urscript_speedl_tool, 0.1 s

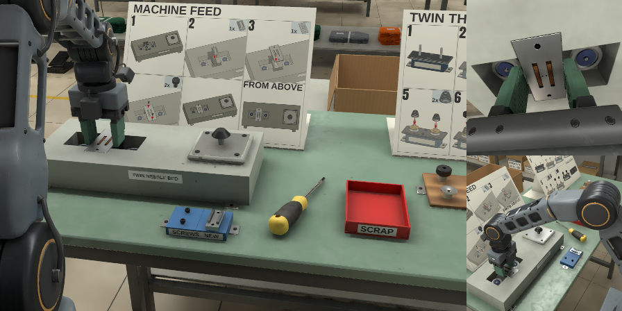R -257 447 909, 0 100 0, 98 0 -18, 46. Base. Camera 516, -1 48 88, 100 1 0

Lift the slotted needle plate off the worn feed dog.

speedl(in_tool([0.000, 0.000, 0.000, 0.00, 0.00, 0.00]), a=5)
rq_move(241)
set_base([0.000, 0.000, 0.00])
